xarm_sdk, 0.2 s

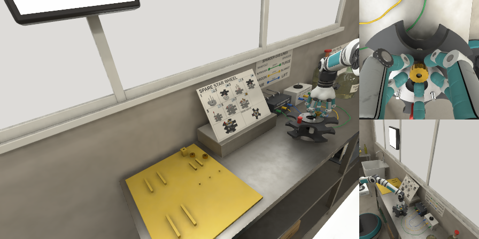R 470 -577 951, 0 1 -100, -42 91 0, 39, tips 0 -27 146, 25 -8 146, 16 22 146, -16 22 147, -26 -8 147. Base. Camera 105 424 1489, 78 -39 -48, -52 -84 -16
arm.set_servo_cartesian([470.2, -577.4, 951.5, 179.8, 0.2, -155.2])
arm.set_gripper_position(208)
arm.move_thumb(0.0, -27.3, 146.5)
arm.move_index(25.3, -8.4, 146.4)
arm.move_middle(16.2, 22.0, 146.3)
arm.move_ring(-16.2, 22.1, 147.0)
arm.move_little(-25.9, -8.2, 146.7)
base.move(0.0, 0.0, 0.0)

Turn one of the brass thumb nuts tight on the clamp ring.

arm.set_servo_cartesian([470.4, -577.8, 951.1, 179.7, 0.2, -156.2])
arm.set_gripper_position(197)
arm.move_thumb(0.0, -26.3, 146.5)
arm.move_index(24.3, -7.4, 146.4)
arm.move_middle(15.2, 21.0, 146.3)
arm.move_ring(-14.2, 20.1, 147.0)
arm.move_little(-23.9, -8.2, 146.8)
base.move(0.0, -0.1, 0.0)
